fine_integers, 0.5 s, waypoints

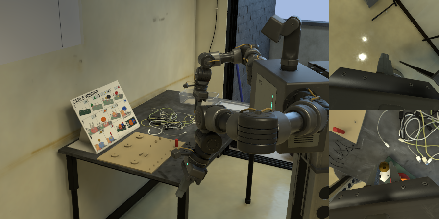R 267 -650 138, 15 3 -99, 10 -100 -1, 27. L 507 290 203, 42 0 -91, 0 -100 0, 0. Base. Camera 699 1454 925, -11 -93 -34, -99 12 0
26693,-64966,13839,-31085,-1488,-2421,2664,50724,29017,20275,-30649,-13,-6744,0,0,0,0

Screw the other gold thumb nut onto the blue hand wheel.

13180,-73429,14412,-31310,-1049,-640,18,50722,29036,20223,-30649,-15,-6738,0,-1,-2,-1
